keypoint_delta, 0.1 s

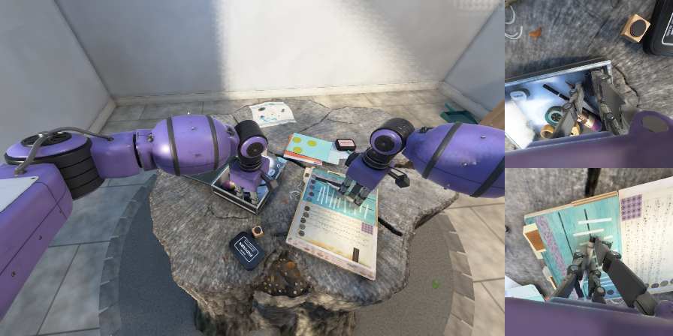R 319 537 349, 0 100 0, -76 0 -65, 11. L -7 545 351, 0 100 0, -50 0 -87, 20. Head -6 49. Camera 1122, 0 75 66, 100 0 0

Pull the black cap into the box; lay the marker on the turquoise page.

R500500500508500506493500493 E500500
